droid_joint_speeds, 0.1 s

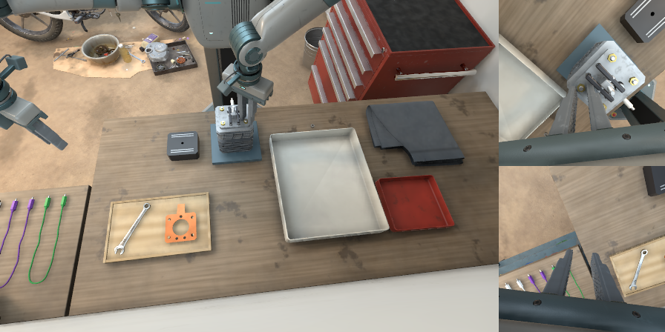R joints 124 67 -113 94 -77 98 -124, 558 -512 226, 0 0 -100, 52 85 0, 33. L joints 130 13 -123 111 -57 60 39, 503 20 184, 0 0 -100, -61 -79 0, 18. Torso joints 670. Base. Camera 973 -44 813, -43 7 -90, 12 99 2

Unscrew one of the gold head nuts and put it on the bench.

[0.01, 0.01, 0.00, 0.01, 0.00, 0.01, 0.00, 0.74, -0.23, 0.15, 0.31, 0.00, -0.24, 0.29, -1.94, 0.79, -0.004, 0.000, 0.000, 0.00]
